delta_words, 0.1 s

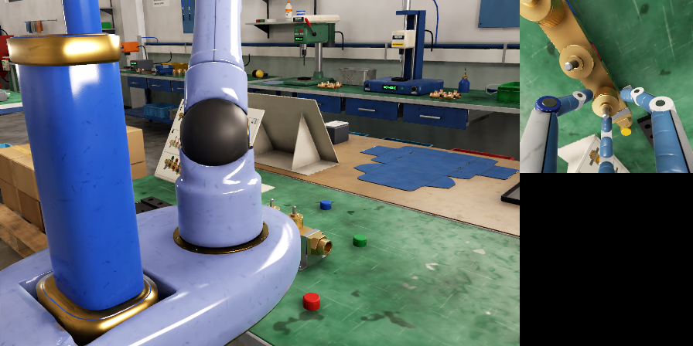R -83 406 1116, 0 100 0, -97 0 25, 46, tips 0 -31 146, 27 16 147, -27 16 147. Base. Camera 506, -1 30 95, 100 3 0

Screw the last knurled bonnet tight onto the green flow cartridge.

R right 0 ccw 25 open 1t500500500i500500500m500500500 B500500500
